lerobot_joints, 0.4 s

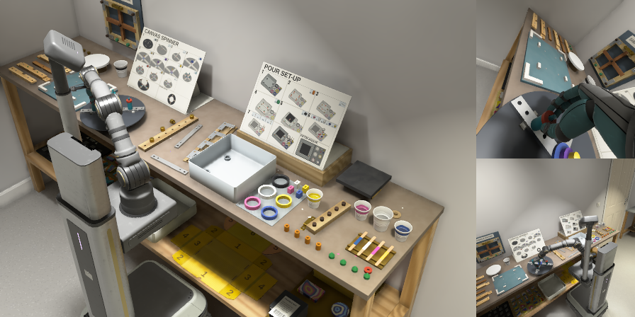R joints -77 27 -12 73 -5 45 17, 274 524 951, 0 0 -100, 59 81 0, 18, tips 13 22 104, 20 53 105, 5 53 105. Torso joints 417. Base. Camera -900 -1357 2248, 60 52 -61, 65 -76 -1
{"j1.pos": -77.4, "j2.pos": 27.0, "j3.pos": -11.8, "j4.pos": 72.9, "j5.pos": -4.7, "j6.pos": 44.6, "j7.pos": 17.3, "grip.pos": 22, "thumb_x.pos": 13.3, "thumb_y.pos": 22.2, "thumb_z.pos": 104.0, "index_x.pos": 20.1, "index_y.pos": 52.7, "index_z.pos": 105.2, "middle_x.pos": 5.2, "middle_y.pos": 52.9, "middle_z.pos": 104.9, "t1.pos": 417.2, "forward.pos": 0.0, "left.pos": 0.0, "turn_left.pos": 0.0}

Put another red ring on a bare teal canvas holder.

{"j1.pos": -77.4, "j2.pos": 27.1, "j3.pos": -11.8, "j4.pos": 73.2, "j5.pos": -4.7, "j6.pos": 44.5, "j7.pos": 17.3, "grip.pos": 29, "thumb_x.pos": 13.3, "thumb_y.pos": 19.3, "thumb_z.pos": 104.2, "index_x.pos": 20.4, "index_y.pos": 56.2, "index_z.pos": 105.1, "middle_x.pos": 5.2, "middle_y.pos": 55.9, "middle_z.pos": 105.0, "t1.pos": 417.1, "forward.pos": 0.0, "left.pos": 0.1, "turn_left.pos": 0.0}
